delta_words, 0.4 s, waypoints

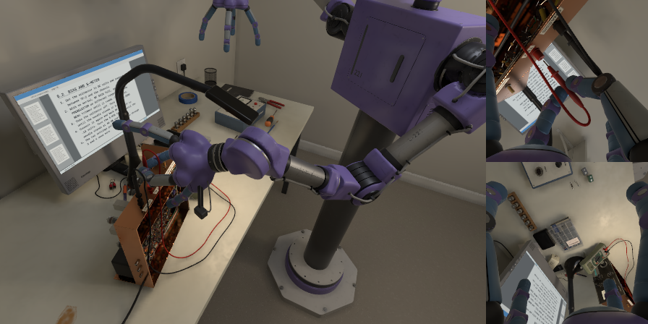R -30 304 1110, 0 100 0, -6 0 -100, 195, tips 0 -110 179, 109 0 179, 0 109 179, -109 0 179. L -193 428 476, -88 40 23, -25 0 -97, 3, tips 0 11 178, 119 0 176, 0 -12 178, -116 0 177. Camera 1526, 4 64 77, 100 -7 0

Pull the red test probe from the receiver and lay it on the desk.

R right 0 L right 2 up 13 close 3t500482489i500500500m500525483r500500500
